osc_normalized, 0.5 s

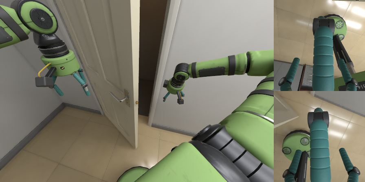R 369 -447 1012, 19 -20 -96, 10 -97 22, 102. L 476 22 1203, 0 0 -100, 0 -100 0, 102. Camera 121 -42 1454, 63 -37 -69, -51 -86 0

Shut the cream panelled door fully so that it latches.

[-0.038, 0.360, -0.618, -0.083, -0.343, 0.238, -1.00, 0.000, 0.000, 0.000, 0.000, 0.000, 0.000, -1.00]
